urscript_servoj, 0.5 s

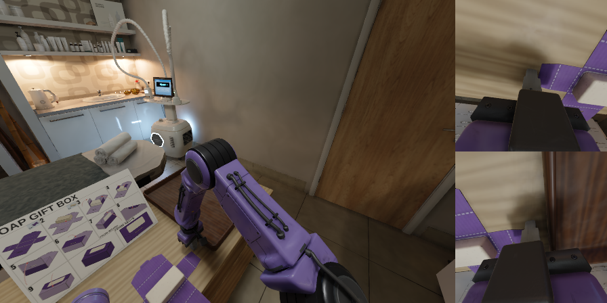R joints 123 5 -3 98 7 -28 -4, 492 -291 12, 0 0 -100, 8 -100 0, 0. L joints 100 13 52 98 -67 -63 102, 432 25 12, 0 0 -100, 8 -100 0, 0. Torso joints 708. Base. Camera 108 -68 710, 57 -66 -49, -76 -65 0
servoj([2.1388, 0.0854, -0.0582, 1.7158, 0.1255, -0.4862, -0.0661]) # right
rq_move(255) # right
servoj([1.7434, 0.2237, 0.9148, 1.7137, -1.1680, -1.1061, 1.7789]) # left
rq_move(255) # left
set_torso([0.708])
set_base([0.000, 0.000, 0.0000])

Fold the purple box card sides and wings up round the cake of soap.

servoj([2.1486, 0.0637, -0.0468, 1.7309, 0.1333, -0.4822, -0.0497]) # right
servoj([1.6904, 0.2337, 0.9814, 1.6934, -1.1900, -1.1774, 1.8097]) # left
set_base([0.000, 0.000, 0.0005])
